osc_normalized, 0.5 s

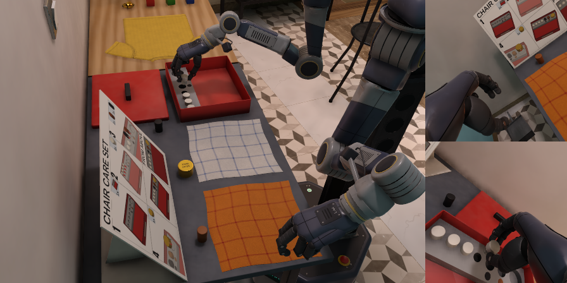R 480 -271 877, 22 1 -97, 97 5 22, 19, tips 15 28 124, 23 62 125, 6 62 124, -10 43 56, -22 42 51. L 355 474 952, 11 0 -99, -99 0 -11, 46, tips 15 -16 125, 24 -77 126, 7 -77 125, -10 -40 66, -21 -39 60. Base. Camera 631 851 1633, -16 -71 -69, -98 20 3

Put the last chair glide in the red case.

[-0.013, 0.014, -0.208, 0.000, 0.000, 0.000, 0.91, 0.000, 0.000, 0.000, 0.000, 0.000, 0.000, 0.000, 0.000, 0.000, 0.000, 0.000, 0.000, 0.000, 0.000, 0.000, 0.000, 0.000, 0.000, 0.000, 0.000, 0.000, 0.04, 0.000, 0.000, 0.000, 0.000, 0.000, 0.000, 0.000, 0.000, 0.000, 0.000, 0.000, 0.000, 0.000, 0.000, 0.000, 0.000, 0.000, 0.000]
